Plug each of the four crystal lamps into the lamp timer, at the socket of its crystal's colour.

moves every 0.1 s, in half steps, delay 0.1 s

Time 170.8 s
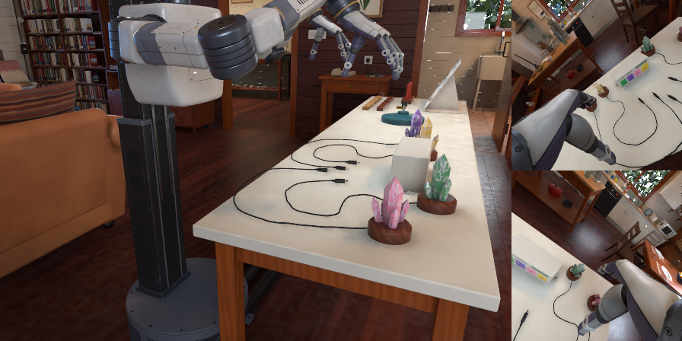C519 R565521477500600500590500456096t515488623i521606624m504606625r487607622l472604602e486504437 L562516590500600500410500544096t515512623i521394624m504394625r487393622l472396602e515511668

hold
B500497500
B500489500
B500477500
B500465500
B500454501
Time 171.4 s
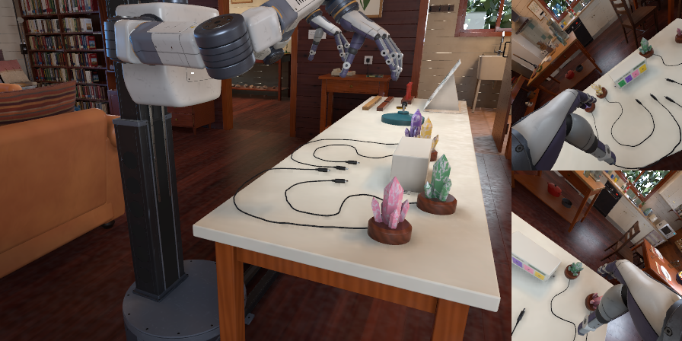C519 R562520471500600500590500456096t515488623i521606624m504606625r487607622l472604602e483504429 L558516584500600500410500544096t515512623i521394624m504394625r487393622l472396602e512511661

B500445501
B500438501
B500434500
B500431501
B499430501
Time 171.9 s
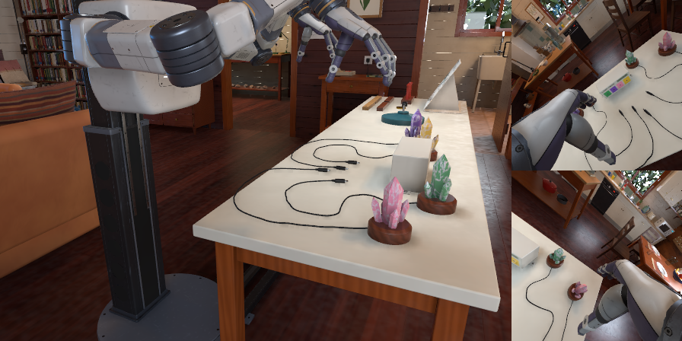C519 R548520442500600500590500456096t515488623i521606624m504606625r487607622l472604602e469504401 L544516555500600500410500544096t515512623i521394624m504394625r487393622l472396602e497511632

B499431501
B500435500
B500442500
B500449501
B500457501
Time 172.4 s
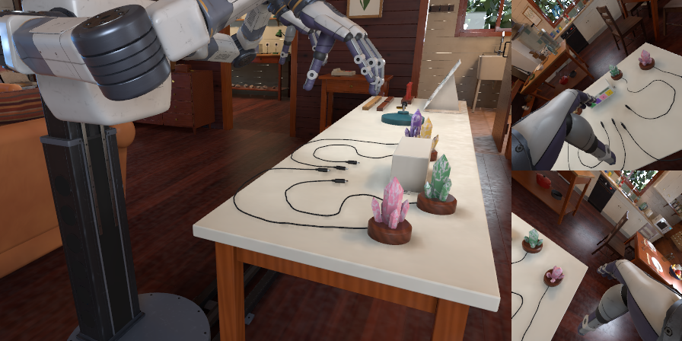C519 R534521413500600500590500456096t515488623i521606624m504606625r487607622l472604602e454504372 L529516526500600500410500544096t515512623i521394624m504394625r487393622l472396602e483511604

B500468500
B499480500
hold
hold
hold
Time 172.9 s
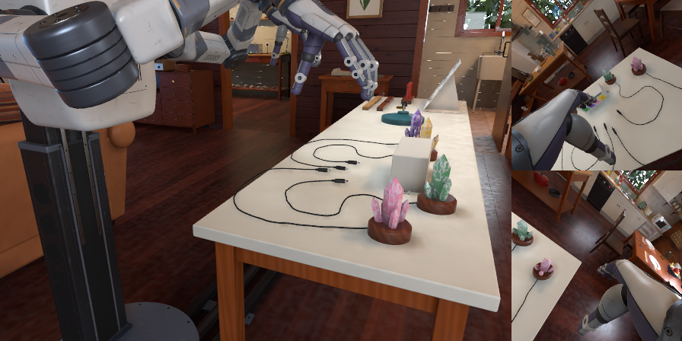C519 R529520405500600500590500456096t515488623i521606624m504606625r487607622l472604602e450504364 L525516518500600500410500544096t515512623i521394624m504394625r487393622l472396602e478511595

hold
hold
hold
hold
hold
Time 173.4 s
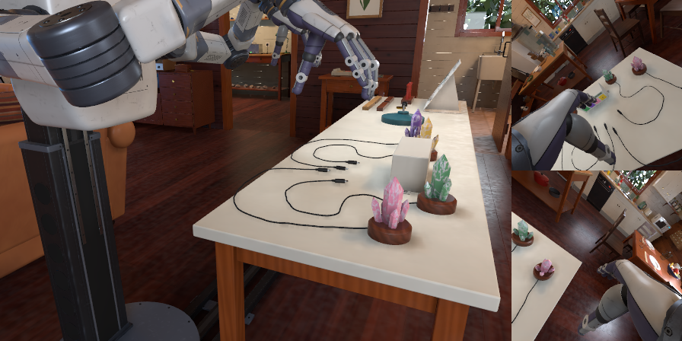C519 R529520405500600500590500456096t515488623i521606624m504606625r487607622l472604602e450504364 L525516518500600500410500544096t515512623i521394624m504394625r487393622l472396602e478511595

E502499
E519493
E548482
E582469
E607460
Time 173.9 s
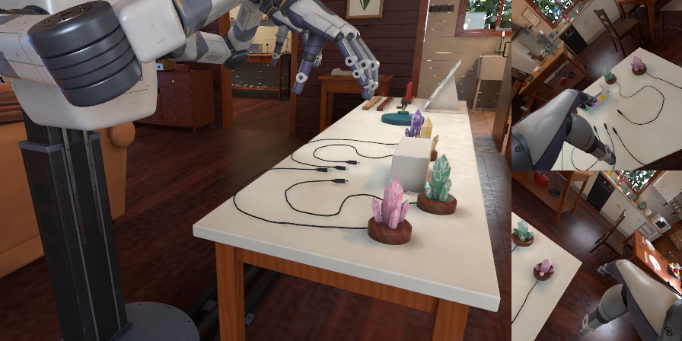C519 R529520405500600500590500456096t515488623i521606624m504606625r487607622l472604602e450504364 L525516518500600500410500544096t515512623i521394624m504394625r487393622l472396602e478511595

E613457
E598463
E565475
hold
hold
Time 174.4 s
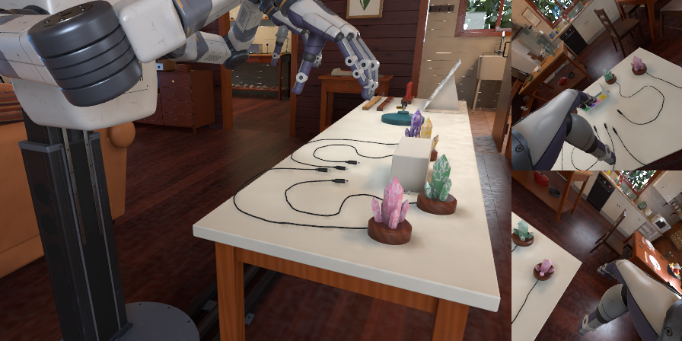C519 R530520405500600500590500456096t515488623i521606624m504606625r487607622l472604602e450504364 L525516518500600500410500544096t515512623i521394624m504394625r487393622l472396602e478511595

hold
hold
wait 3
Li499500500m500505500r500501500
Li497500500m500529496r500518501l500505503
Li496500500m501553477r501547490l503533506
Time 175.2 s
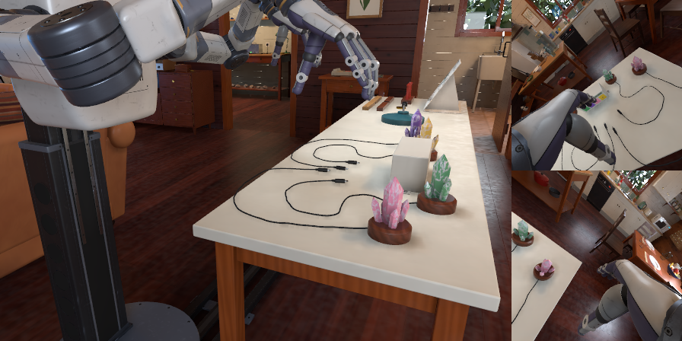C519 R530520405500600500590500456096t515488623i521606624m504606625r487607622l472604602e450504364 L525516518500600500410500544096t515512623i520394624m504405625r487399622l472397603e478511595

Li495500500m502551460r502562461l507560489
Lm502529456r502543450l507556460
Lm501510473r501516459l502527455
Ll501505473
Lm500501497r501500494l500498490
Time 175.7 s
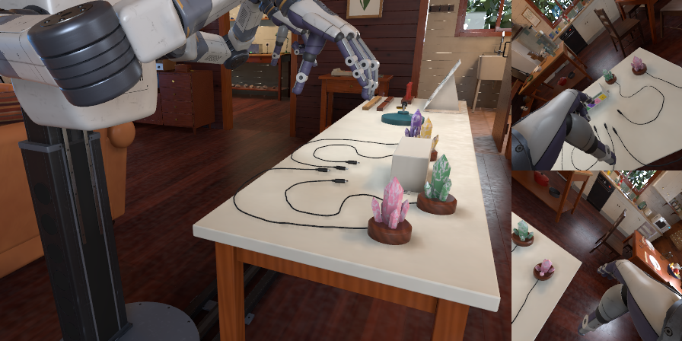C519 R530520405500600500590500456096t515488623i521606624m504606625r487607622l472604602e450504364 L525516518500600500410500544072t515512623i515395624m506456576r489460569l478461564e478511595

Lr501500498l501500496
Ll500499497
Lr500500499l500500498
L504504502500496500500t500492502i500514502
L509516509498486499500t500488501i500517498
L519532515496476498500t500488501i500515496
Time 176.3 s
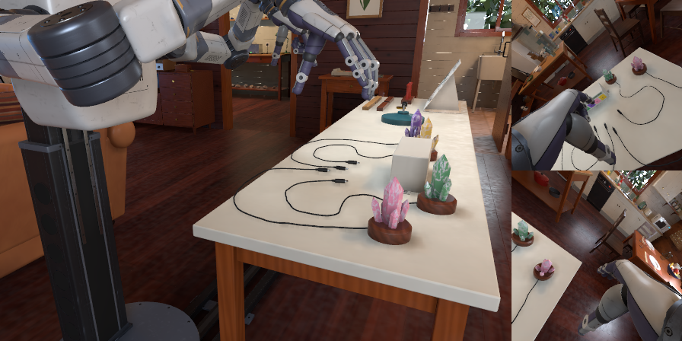C519 R530520405500600500590500456096t515488623i521606624m504606625r487607622l472604602e450504364 L525516518500600500410500543063t515508624i515403625m506457575r490460566l478461559e478512595

L525546522495466498500t500490498i501513484
L529554524495460498500t500491493i501511485
L529558524495456498500t500488485i501510489
L527558523496458498500t500490485i501510497
L525560522496458498500t501489489i501511500
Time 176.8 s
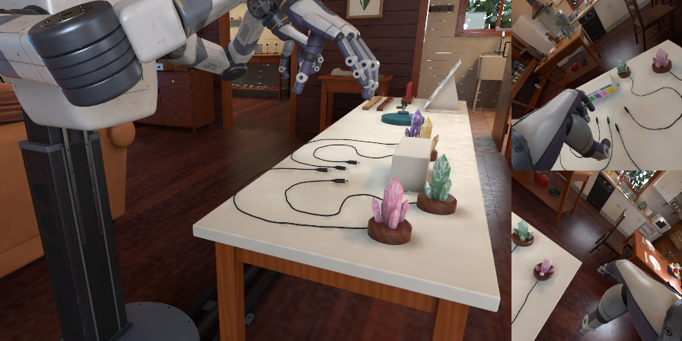C519 R530520405500600500590500456096t515488623i521606624m504606625r487607622l472604602e450504364 L532528523502600496401503514032t516488614i516425608m506457575r490460566l478461559e476524594

L524562520495458498500t501489495i500505500
L522564519495456498500t501490498i500504500
L519564517495456498500t500498499i500502499
L518564514495456498500t500500499i501506498m500500498r500500498l501500499e494508499
L516564514495458498500t500499500i500501500m500499500r499500500l501500500
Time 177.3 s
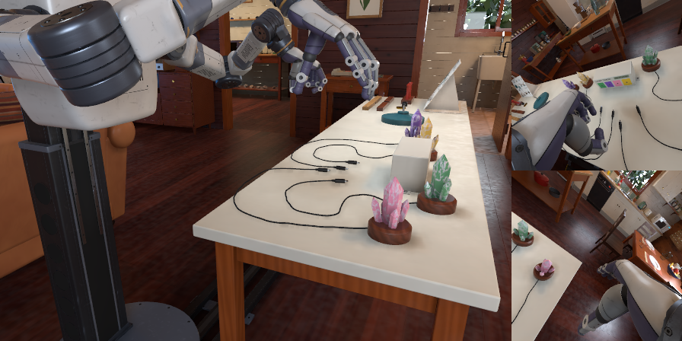C519 R530520405500600500590500456096t515488623i521606624m504606625r487607622l472604602e450504364 L537542528506600492402504479016t517476606i517434608m506457574r490460566l478461559e473530593

L514564513497458497500t501497501
L512566512496456498500t501496501m500500501r500500501l500500501
L513568510495456498500t500497499i500503499r501500500l500500499
L511568509495456498500t500501500i500499500l500500501
L508568508495458498500t500499500i500499500l500500501
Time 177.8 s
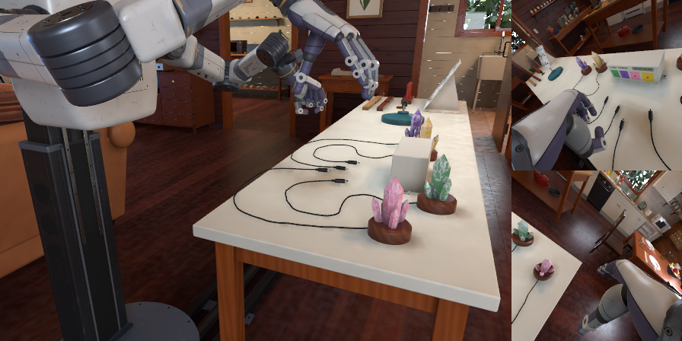C519 R530521405500600500590500456096t515488623i521606624m504606625r487607622l472604602e450504364 L541558530511599491416504446011t517472606i518436607m506457574r490460566l479461559e474535590

L506568505495458498500l500500501
L505570504495458498500r499500500
L505568504495458498500
L503568503495458498500e499552462
L503566503495458498500e499548462
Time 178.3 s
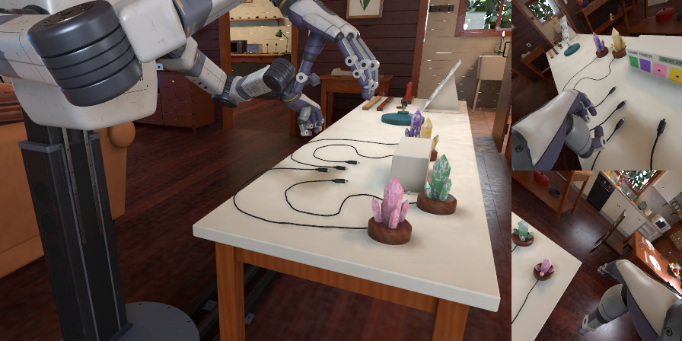C519 R530520405500600500590500456096t515488623i521606624m504606625r487607622l472604602e450504364 L542574532516598491439502421011t517472607i518434608m506457574r490460566l479461560e474548582

L502560501496462498500
L500550500496468498500
L500536500498476499500
L500526500498484499500
L500512500
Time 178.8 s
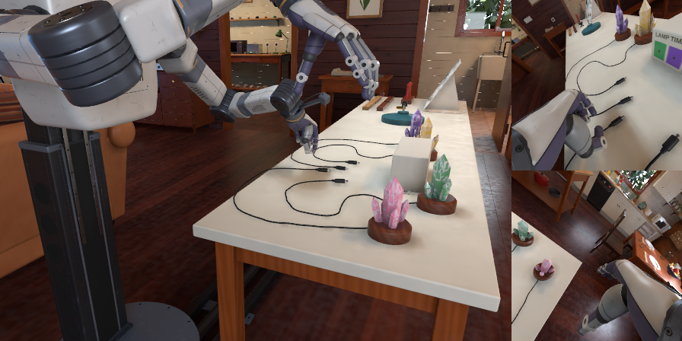C519 R530520405500600500590500456096t515488623i521606624m504606625r487607622l472604602e450504364 L543586532519598492463500407011t517472607i518434608m506457574r490460566l478461560e473556575

hold
hold
hold
hold
L518524493500498500500
L536550488500496500500
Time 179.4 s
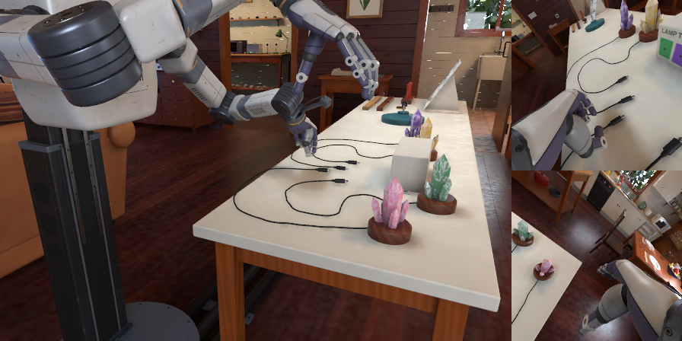C519 R529520405500600500590500456096t515488623i521606624m504606625r487607622l472604602e450504364 L543588532519598493465500406011t517472607i518434608m506457574r490460566l478461560e473557574

L537564486500496500500
L523560493500496500500
L508548497
L501538498e495506496
L498522499
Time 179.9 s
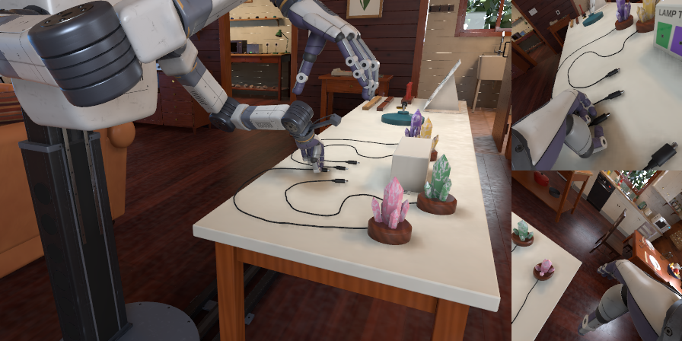C519 R529520405500600500590500456096t515488623i521606624m504606625r487607622l472604602e450504364 L548601530519598493467500406011t517471606i518435608m506457574r490460566l478461560e474561569

hold
hold
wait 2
Lt500496501i500504501
hold
Li500505501
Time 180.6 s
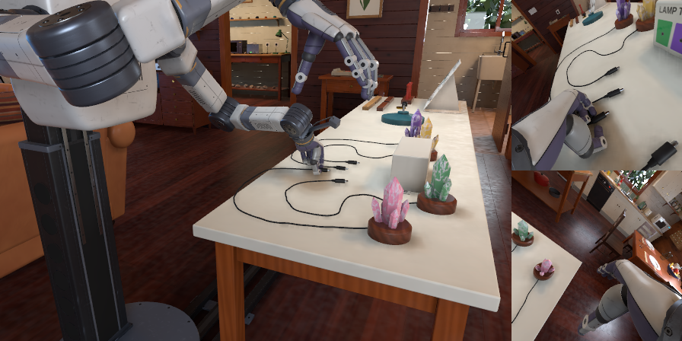C519 R529520405500600500590500456096t515488623i521606624m504606625r487607622l472604602e450504364 L548601530520598493467500406009t517470606i518436608m506457574r490460566l478461560e474561569

Lt500497500i501505500
Li501505500
Lt500502500i501505500
Lt500503501i500504501
Lt500499500i500501500l500500499
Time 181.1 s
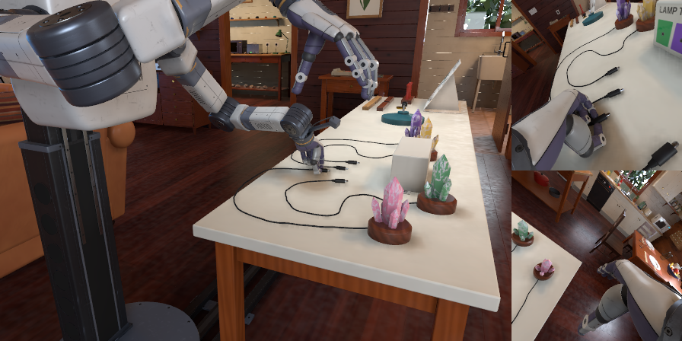C519 R529520405500600500590500456096t515488623i521606624m504606625r487607622l472604602e450504364 L549601530520598493467500406004t518468605i519443607m506457574r490460566l478461560e474561569

Lt501492497i501505497m500500497r500499498l501500497
Lt501487494i502509494r500500497
L500500500t501488495i502510494m500500497r500500497l501500497
L500484500t501488495i501511494m500500497r500500497l501500497
L511468496m500500497r500500497
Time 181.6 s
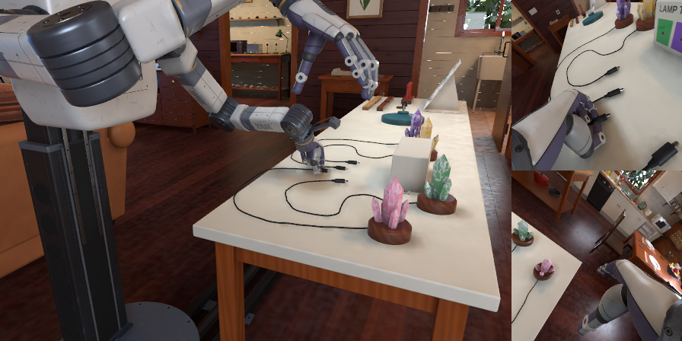C519 R529520405500600500590500456096t515488623i521606624m504606625r487607622l472604602e450504364 L548601530519598493467500406000t518465605i521444606m506457571r490460563l479461557e474561569

L528458491500504500500t501492497i497508497m500500497r500500497l500500498
L551458483500506500500t503496498i494503499m500500497r500499497l500500498
L573464478500508500500i495504498m500500497l500499498
L588472475500508500500m500500497r500499497l500499498
L595482474500508500500m500500497l500499498e559484452
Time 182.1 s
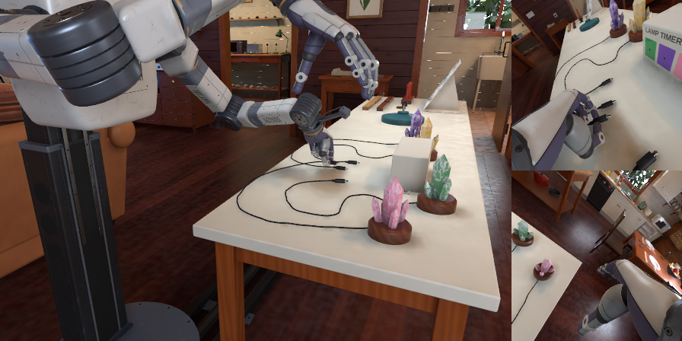C519 R529520405500600500590500456096t515488623i521606624m504606625r487607622l472604602e450504364 L559593526519598492463499407000t518465606i519443608m506457566r490459559l479460553e483559563

L595490472501508498500t501495497m500499498r500499498e558482449
L594496470501508498500t501493497i502507496l500499499
L587500471501508498500t501492496i502509495m500499499r500498499
L578504473500508500500t501490495i502510494
L562508479500506500500t501489495i501511494
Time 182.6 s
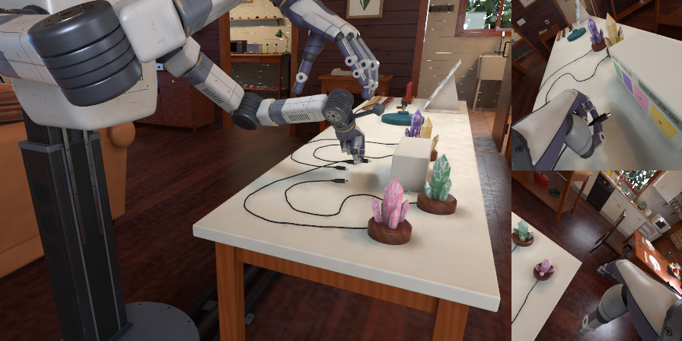C519 R530520405500600500590500456096t515488623i521606624m504606625r487607622l472604602e450504364 L581591520518598491458500409001t519465605i519444607m506455563r490457556l478459551e496555550

L544508485501504498500t501488494i501512493
L525508489i502512493
L511504494499502497500t501492496i501508495
Lt501495498i498505497
hold
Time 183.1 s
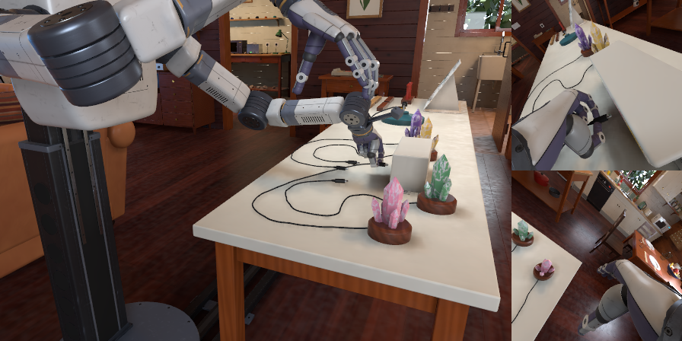C519 R530520405500600500590500456096t515488623i521606624m504606625r487607622l472604602e450504364 L589592517518598491455500411000t518465606i520444607m506455563r490457556l478459551e499554545

Li500505497
L500500500500498500500
L506500501501484503500
L512500499502474505500
L516498494503476503500
